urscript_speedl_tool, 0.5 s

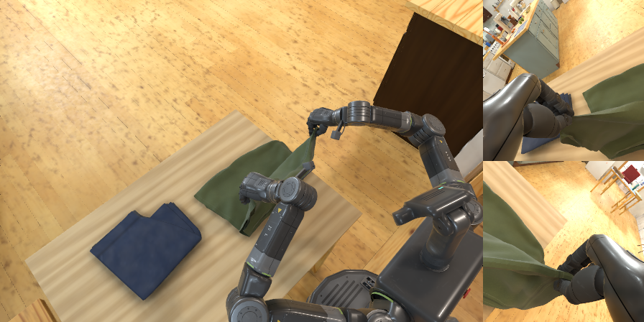R 261 1044 780, -8 100 5, -80 -10 60, 0, tips 14 38 124, 21 49 125, 5 48 125, -13 47 122, -28 49 109. L 31 932 472, -14 99 9, 80 17 -58, 0, tips 15 -44 124, 22 -52 126, 4 -51 124, -13 -47 122, -28 -49 109. Base. Camera 1965, 0 85 53, 100 1 0

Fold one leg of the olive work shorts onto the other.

speedl(in_tool([0.000, 0.025, 0.019, 0.03, 0.00, 0.02]), a=5) # right
rq_move(255) # right
set_thumb([0.000, 0.000, 0.000]) # right
set_index([0.000, 0.000, 0.000]) # right
set_middle([0.000, 0.000, 0.000]) # right
set_ring([0.000, 0.000, 0.000]) # right
set_little([0.000, 0.000, 0.000]) # right
speedl(in_tool([0.003, -0.040, 0.054, -0.06, 0.00, 0.00]), a=5) # left
rq_move(255) # left
set_thumb([0.000, 0.000, 0.000]) # left
set_index([0.000, 0.000, 0.000]) # left
set_middle([0.000, 0.000, 0.000]) # left
set_ring([0.000, 0.000, 0.000]) # left
set_little([0.000, 0.000, 0.000]) # left
set_base([0.000, 0.000, 0.000])
